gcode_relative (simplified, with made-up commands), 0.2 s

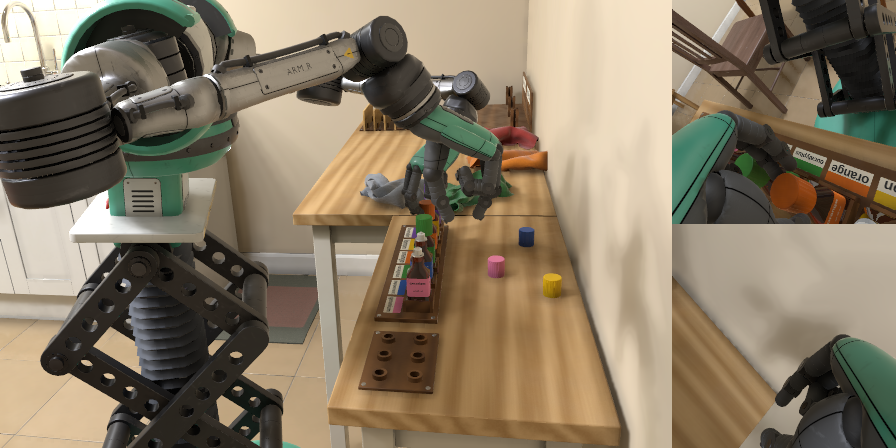R 404 -330 253, 0 1 -100, 100 0 0, 11, tips 15 29 124, 15 65 126, 6 44 74, -10 40 66, -21 39 60. L 452 81 115, -1 1 -100, 83 56 0, 36, tips 15 -21 125, 24 -73 126, 7 -72 125, -10 -41 65, -22 -40 58. Camera 199 -1050 524, 7 93 -35, 99 -10 -7

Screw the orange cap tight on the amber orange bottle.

T1 G91 G1 X0.0 Y0.0 Z0.0 A0.0 B0.0 C0.0 S10.1
T2 G91 G1 X-0.3 Y0.7 Z0.7 A-0.1 B0.3 C15.6 S35.4
T2 M100 (ring) 0.1 -0.1 1.4
T2 M100 (little) 0.7 1.1 1.4
